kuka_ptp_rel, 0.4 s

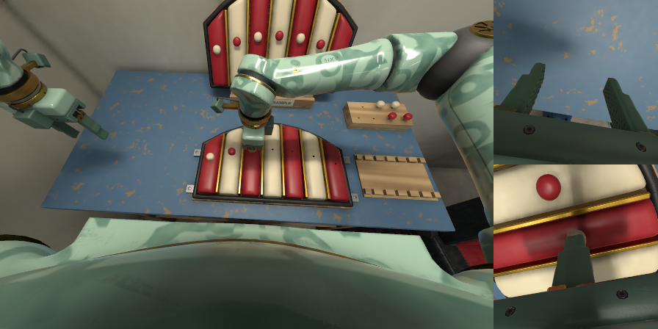R joints 97 14 -99 108 -126 97 -24, 399 0 61, 0 1 -100, 100 -1 0, 0. L joints 83 89 -74 123 124 -108 68, 374 419 126, 1 0 -100, 0 -100 0, 68. Torso joints 267. Base. Head 3 66. Camera 153 3 473, 41 2 -91, 5 -100 0

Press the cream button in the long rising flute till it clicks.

R: PTP_REL {A1 3.27, A2 2.40, A3 1.58, A4 2.60, A5 2.49, A6 2.03, A7 -1.37}
R: GRIP(36.0)
L: PTP_REL {A1 0.08, A2 0.41, A3 0.08, A4 0.62, A5 0.05, A6 0.03, A7 0.21}
